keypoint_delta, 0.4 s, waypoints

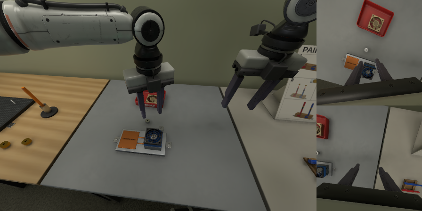R 265 281 279, 0 100 0, 99 0 -11, 74. L -24 320 280, 0 100 0, 93 0 35, 48. Base. Head -4 46. Camera 429, 0 72 70, 100 0 0

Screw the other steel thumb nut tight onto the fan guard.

R500500500 L480511527462500535541500466 B500500500
